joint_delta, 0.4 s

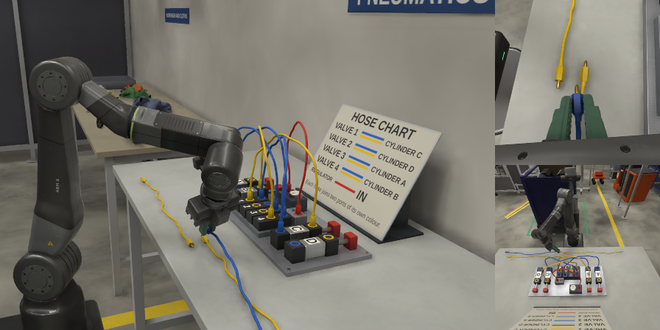R joints 26 16 86 31 91 47, 413 -107 66, 4 55 -83, 97 18 17, 14. Torso joints 282. Base. Camera 69 -1106 551, 39 87 -30, 92 -40 2

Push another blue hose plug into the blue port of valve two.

R414471493441419446487 B500500500
